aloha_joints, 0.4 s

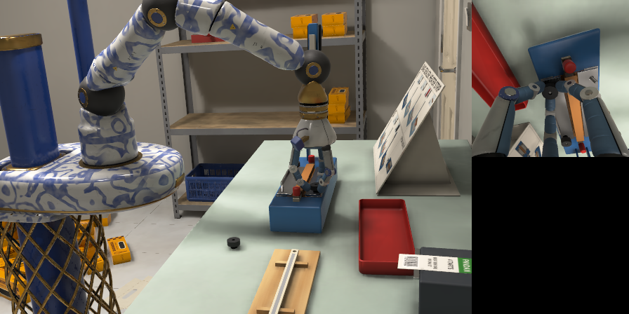R joints 31 49 36 83 -31 59 -124, 593 -83 959, -1 0 -100, -72 70 0, 20, tips 0 -18 147, 16 9 147, -16 9 146. Torso joints 594. Base. Camera 764 -1236 1367, -28 92 -28, 96 27 -7
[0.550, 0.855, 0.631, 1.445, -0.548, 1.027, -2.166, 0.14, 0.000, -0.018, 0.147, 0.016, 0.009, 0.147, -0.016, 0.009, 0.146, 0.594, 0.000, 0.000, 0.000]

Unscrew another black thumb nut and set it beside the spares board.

[0.565, 0.854, 0.657, 1.454, -0.568, 1.027, -2.253, 0.16, 0.000, -0.019, 0.147, 0.017, 0.010, 0.147, -0.017, 0.010, 0.147, 0.594, 0.000, 0.000, 0.000]
